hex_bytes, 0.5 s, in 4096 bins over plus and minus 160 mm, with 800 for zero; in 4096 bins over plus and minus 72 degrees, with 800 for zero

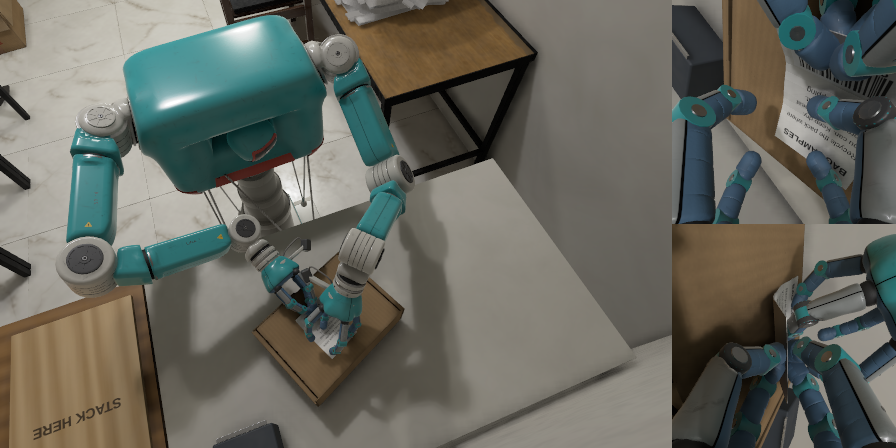R -84 838 259, 66 34 -67, -33 -66 -67, 0, tips 0 -6 122, 7 0 123, 0 8 124, -7 0 124. L -43 835 198, -32 78 -53, -32 44 84, 52, tips 0 31 122, 34 0 123, 0 -35 123, -35 0 123. Base. Camera 944, -3 88 48, 100 3 0

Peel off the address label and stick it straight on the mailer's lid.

8078027C1800800800BE68007208158E88008018008E08047058007F68058028018027FE80573280082D808800800800800800800800800800800800800
